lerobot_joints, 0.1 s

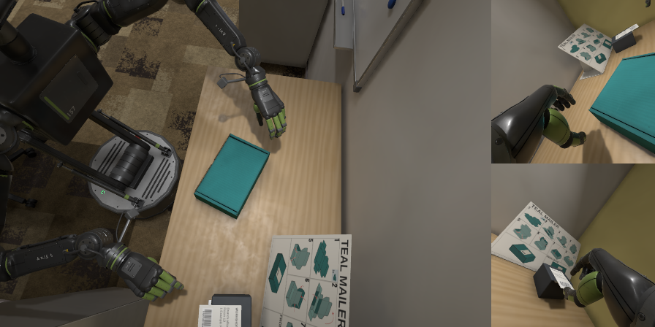R joints 51 66 -51 108 5 -45 73, 620 -362 939, 71 -8 -70, 69 -9 72, 15, tips 15 25 124, 15 67 125, 6 44 74, -10 40 66, -21 39 59. L joints 119 30 -139 71 -12 18 132, 679 156 933, 27 -21 -94, -75 57 -34, 60, tips 15 -9 124, 21 -84 125, 4 -84 125, -12 -85 121, -27 -83 111. Torso joints 290. Base. Camera 747 -278 1689, -11 36 -93, 93 38 4
{"right_j1.pos": 51.5, "right_j2.pos": 66.4, "right_j3.pos": -50.9, "right_j4.pos": 108.1, "right_j5.pos": 4.8, "right_j6.pos": -45.0, "right_j7.pos": 72.5, "right_grip.pos": 16, "right_thumb_x.pos": 15.2, "right_thumb_y.pos": 25.1, "right_thumb_z.pos": 123.9, "right_index_x.pos": 15.1, "right_index_y.pos": 66.9, "right_index_z.pos": 125.1, "right_middle_x.pos": 6.3, "right_middle_y.pos": 43.6, "right_middle_z.pos": 73.8, "right_ring_x.pos": -10.1, "right_ring_y.pos": 40.3, "right_ring_z.pos": 66.3, "right_little_x.pos": -21.1, "right_little_y.pos": 39.2, "right_little_z.pos": 59.4, "left_j1.pos": 118.9, "left_j2.pos": 29.9, "left_j3.pos": -139.2, "left_j4.pos": 70.8, "left_j5.pos": -11.6, "left_j6.pos": 18.5, "left_j7.pos": 132.2, "left_grip.pos": 63, "left_thumb_x.pos": 14.8, "left_thumb_y.pos": -9.0, "left_thumb_z.pos": 124.4, "left_index_x.pos": 21.0, "left_index_y.pos": -83.8, "left_index_z.pos": 125.3, "left_middle_x.pos": 4.0, "left_middle_y.pos": -84.4, "left_middle_z.pos": 124.9, "left_ring_x.pos": -12.4, "left_ring_y.pos": -84.8, "left_ring_z.pos": 121.3, "left_little_x.pos": -26.6, "left_little_y.pos": -83.2, "left_little_z.pos": 110.8, "t1.pos": 289.5, "forward.pos": 0.0, "left.pos": 0.0, "turn_left.pos": 0.0}

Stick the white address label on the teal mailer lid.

{"right_j1.pos": 37.5, "right_j2.pos": 66.3, "right_j3.pos": -41.5, "right_j4.pos": 100.7, "right_j5.pos": -21.4, "right_j6.pos": -33.4, "right_j7.pos": 91.3, "right_grip.pos": 13, "right_thumb_x.pos": 15.2, "right_thumb_y.pos": 27.0, "right_thumb_z.pos": 124.4, "right_index_x.pos": 15.1, "right_index_y.pos": 65.1, "right_index_z.pos": 125.1, "right_middle_x.pos": 5.9, "right_middle_y.pos": 43.7, "right_middle_z.pos": 73.6, "right_ring_x.pos": -10.2, "right_ring_y.pos": 39.8, "right_ring_z.pos": 66.2, "right_little_x.pos": -21.6, "right_little_y.pos": 39.1, "right_little_z.pos": 59.7, "left_j1.pos": 118.8, "left_j2.pos": 29.8, "left_j3.pos": -139.2, "left_j4.pos": 70.7, "left_j5.pos": -11.6, "left_j6.pos": 18.5, "left_j7.pos": 132.2, "left_grip.pos": 63, "left_thumb_x.pos": 15.0, "left_thumb_y.pos": -9.3, "left_thumb_z.pos": 124.3, "left_index_x.pos": 21.0, "left_index_y.pos": -84.0, "left_index_z.pos": 125.3, "left_middle_x.pos": 4.1, "left_middle_y.pos": -84.6, "left_middle_z.pos": 125.0, "left_ring_x.pos": -12.4, "left_ring_y.pos": -84.3, "left_ring_z.pos": 121.3, "left_little_x.pos": -27.7, "left_little_y.pos": -86.4, "left_little_z.pos": 108.7, "t1.pos": 289.5, "forward.pos": 0.0, "left.pos": 0.0, "turn_left.pos": 0.0}
